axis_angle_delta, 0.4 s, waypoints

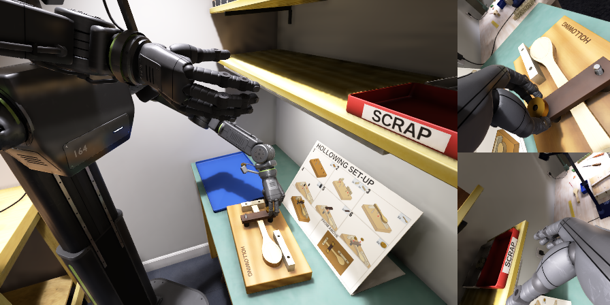R 515 -80 646, 74 65 -16, 59 -75 -30, 81, tips 13 -10 103, 18 89 104, 3 90 105, -11 90 102, -24 88 86. L 492 255 99, -1 2 -100, -57 82 3, 27, tips 15 -21 105, 21 -59 106, 5 -61 105, -8 -33 49, -18 -32 44. Base. Camera 619 -371 703, -34 80 -49, 93 35 -8

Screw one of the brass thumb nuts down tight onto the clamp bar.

right position: 0.0 0.1 0.0; rotation: -0.06 -0.74 -0.67 0.1
left position: 0.0 -0.3 0.2; rotation: -0.01 -0.02 1.00 60.4; gripper: 3.1; thumb: 0.0 0.2 0.0; index: -0.1 -0.2 0.0; middle: 0.0 -0.2 0.0; ring: 0.0 0.0 0.1; little: 0.0 0.0 0.1
base: 0.0 0.0 0.0
